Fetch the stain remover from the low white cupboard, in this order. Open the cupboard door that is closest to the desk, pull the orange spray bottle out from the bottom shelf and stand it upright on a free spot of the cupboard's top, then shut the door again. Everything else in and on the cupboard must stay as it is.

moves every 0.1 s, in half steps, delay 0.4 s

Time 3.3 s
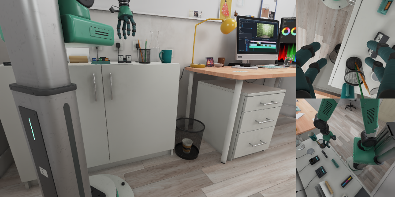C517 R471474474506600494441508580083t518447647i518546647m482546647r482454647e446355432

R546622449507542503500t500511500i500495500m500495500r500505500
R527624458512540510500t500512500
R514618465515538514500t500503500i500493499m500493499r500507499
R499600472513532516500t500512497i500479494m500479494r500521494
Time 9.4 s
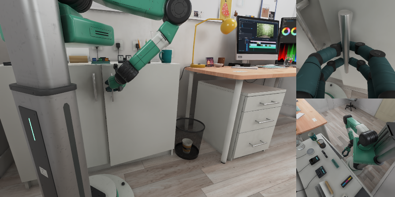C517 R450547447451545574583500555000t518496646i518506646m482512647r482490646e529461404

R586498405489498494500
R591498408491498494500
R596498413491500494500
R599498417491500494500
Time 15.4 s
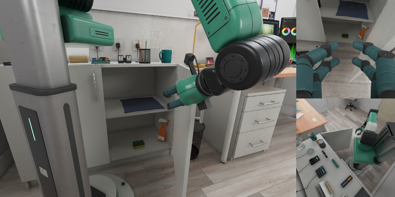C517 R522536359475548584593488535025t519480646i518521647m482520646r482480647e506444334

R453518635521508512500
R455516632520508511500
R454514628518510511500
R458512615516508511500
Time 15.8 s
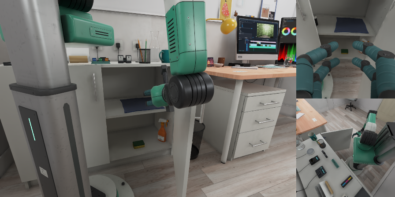C517 R509541382478532592596490526025t519480646i518521647m482520646r482480647e508448336

R460510603514508512500
R467510585512506508500
R472508568509506506500
R483504540
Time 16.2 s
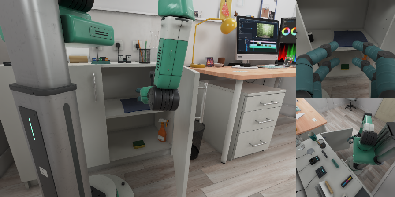C517 R500544408481517597598495520025t519480646i518521647m482520646r482480647e514457346

hold
hold
hold
R500502500
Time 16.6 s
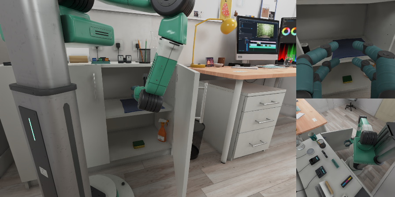C517 R493545426485508598599500515025t519480646i518521647m482520646r482480647e518467357

R500506500e500508500
R500514500
R500520500e500522500
R500526500e500528500
R500536500e500536500
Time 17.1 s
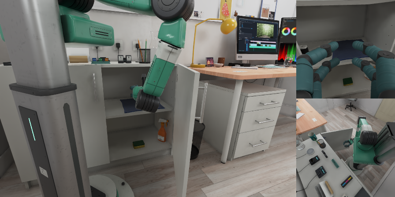C517 R492546428485507599599500515025t519480646i518521647m482520646r482480647e518468358

R502540500e500540500
R500548500e500548500
R500554500e498556500
R500554500e498554500
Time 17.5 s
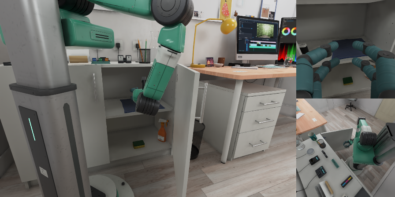C517 R492549428485507599599500515025t519480646i518521647m482520646r482480647e518472358

R500550500e498552500
R500546500e500548500
R500546500e500548500
R500548500e500548500
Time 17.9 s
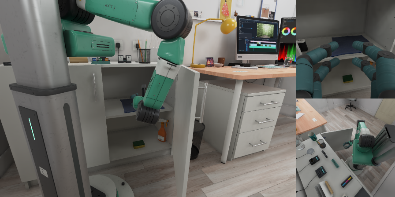C517 R492558428485507599599500515025t519480646i518521647m482520646r482480647e518481358

R500548500e500548500
R500548500e500548500
R500548500e500548500
R500546500e500546500
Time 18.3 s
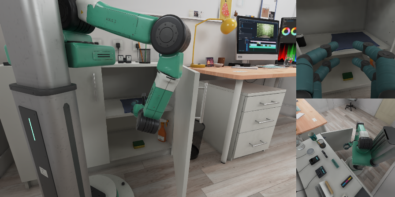C517 R492568428485507599599500515025t519480646i518521647m482520646r482480647e518490358

R500546500e500548500
R500548500e500550500
R500548500e500548500
R500546500e500546500
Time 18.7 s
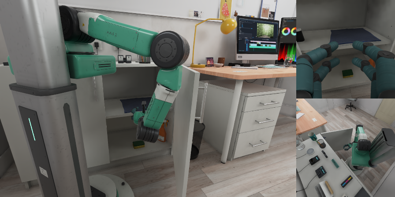C517 R492577428485507599599500515025t519480646i518521647m482520646r482480647e518500358

R500542500e500544500
R500548500e500548500
R500548500e500548500
R500550500e500550500
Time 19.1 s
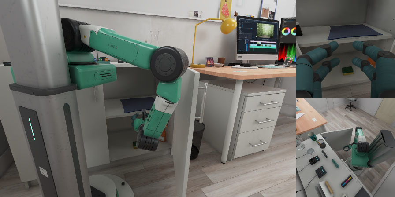C517 R492587428485507599599500515025t519480646i518521647m482520646r482480647e518509358

R500546500e500548500
R500546500e500548500
R500546500e500548500
R500550500e500550500
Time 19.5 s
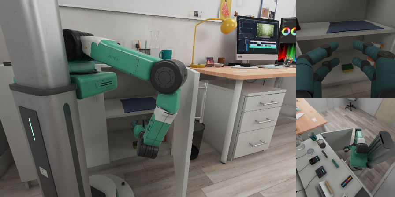C517 R492596428485507599599500515025t519480646i518521647m482520646r482480647e518518358

R500552500e500552500
R500550500e500552500
R500550500e500550500
R500548500e500548500
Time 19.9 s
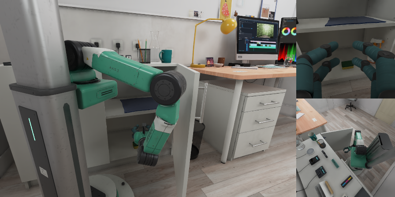C517 R492605428485507599599500515025t519480646i518521647m482520646r482480647e518527358

R500546500e500548500
R500550500e500550500
R500550500e500550500
R500550500e500552500
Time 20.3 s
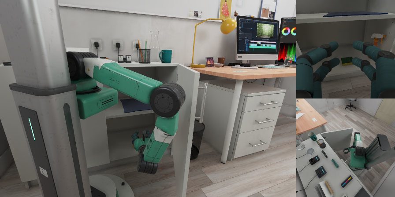C517 R492615428485507599599500515025t519480646i518521647m482520646r482480647e518537358

R500550500e500550500
R500550500e500550500
R500550500e500550500
R500548500e500550500
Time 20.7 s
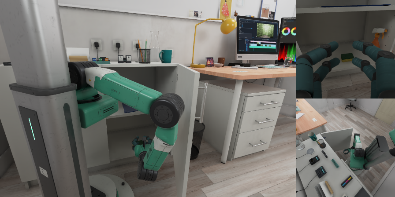C517 R492625428485507599599500515025t519480646i518521647m482520646r482480647e518547358

R500546500e500548500
R500542500e500542500
R500536500e500538500
R500528500e502530500
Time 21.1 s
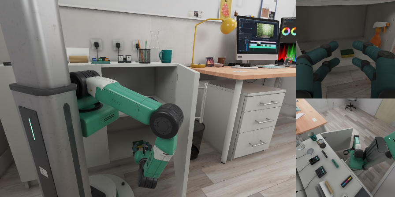C517 R492634428485507599599500515025t519480646i518521647m482520646r482480647e518557358

R500520500
R500514500e500514500
hold
hold
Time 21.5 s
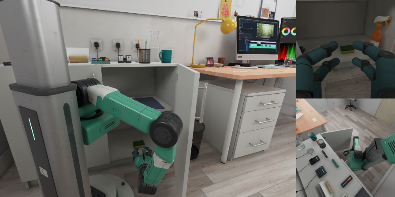C517 R492643428485507599599500515025t519480646i518521647m482520646r482480647e518565358

hold
R501530508500502500500t500493500i500507500m500508500r500492500
R504562520500506500500t500481500i500519500m500520500r500480500
R507588539500510500500t500476500i500524500m500524500r500476500
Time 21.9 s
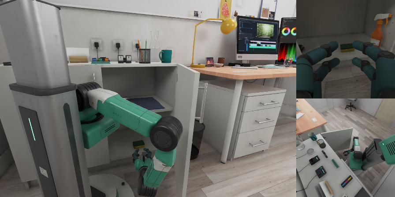C517 R492645428485507599599500515025t519480646i518521647m482520646r482480647e518568358

R514594556500512500500
R523582579500514500500m500510500
R532560596500516500500
R538532609500518500500
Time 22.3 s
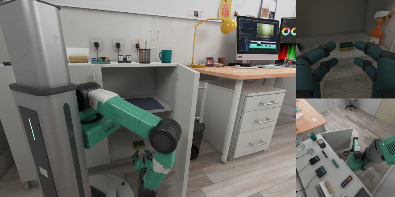C517 R493651430487507599599500513040t519472647i518527647m482528647r482473647e518573360

R541510612500518500500r500499500
R543488614498520500500
R545474614498522498500
R543466612500522498500
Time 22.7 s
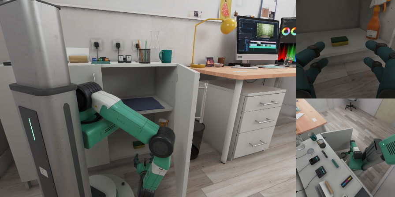C517 R497666444495506600600500505075t519454646i518545647m482545647r482455647e517588377

R541466612500524500500
R541466614500530500500
R541470612500536500500
R538474605502538500500
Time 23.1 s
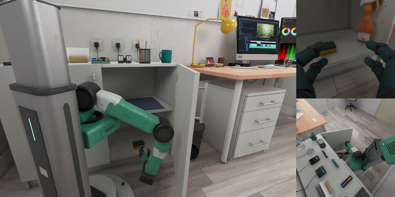C517 R506665466507507600600500493075t519454646i518545647m482546647r482455647e520588404

R534478595502540500500
R527482579502536498500
R519488558502530498500
R512492532502518500500
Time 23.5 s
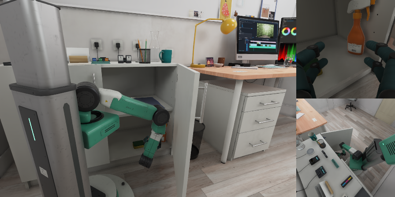C517 R514660487525507597597500475075t519454646i518546647m482546647r482454647e516582434

hold
hold
hold
R511508524500502500500t500501500
